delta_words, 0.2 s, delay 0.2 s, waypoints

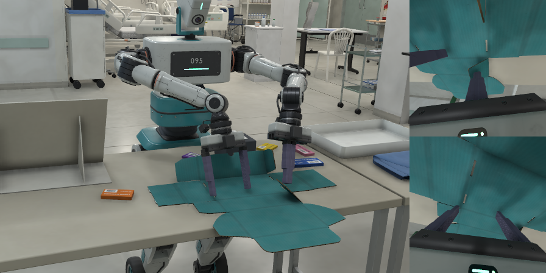R 95 580 1367, 19 93 -32, 87 0 50, 112. L 265 549 1372, -6 89 -46, 92 22 32, 0. Base. Camera 607, 1 29 96, 100 -3 0

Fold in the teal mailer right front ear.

R left 51 up 82 away 31 tipaway 0 close 48 L left 31 up 43 away 31 tipaway 3 cw 6 tipright 7 open 40 B500500500
